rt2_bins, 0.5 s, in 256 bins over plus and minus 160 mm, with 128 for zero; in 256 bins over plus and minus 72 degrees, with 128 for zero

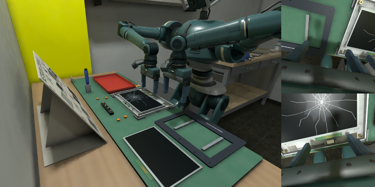R 356 -18 57, 0 0 -100, 1 -100 0, 95. L 385 200 112, 0 0 -100, 1 -100 0, 96. Base. Camera 834 639 392, -49 -77 -41, -84 53 2

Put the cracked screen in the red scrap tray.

0 126 128 107 128 128 128 34 128 128 128 128 128 128 34 128 128 128
